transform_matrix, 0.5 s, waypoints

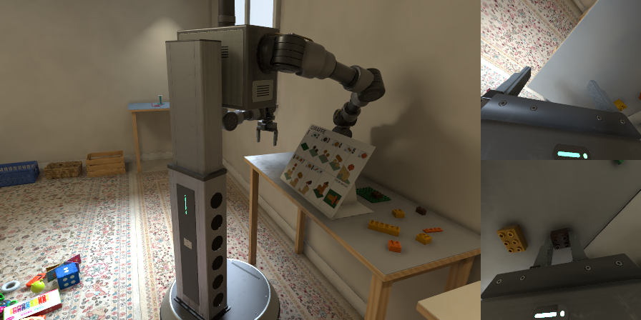R 514 -283 20, 0 0 -100, -97 -26 0, 30. L 589 194 88, 0 0 -100, 0 -100 0, 110. Base. Camera -809 -823 551, 71 62 -32, 66 -75 1
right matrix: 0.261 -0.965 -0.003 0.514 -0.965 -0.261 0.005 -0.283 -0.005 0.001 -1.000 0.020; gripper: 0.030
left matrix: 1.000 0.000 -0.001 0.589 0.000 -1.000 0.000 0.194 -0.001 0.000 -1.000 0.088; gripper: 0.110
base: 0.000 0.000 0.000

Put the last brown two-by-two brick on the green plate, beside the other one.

right matrix: 0.079 -0.997 -0.001 0.503 -0.997 -0.079 -0.004 -0.321 0.004 0.001 -1.000 0.050; gripper: 0.000
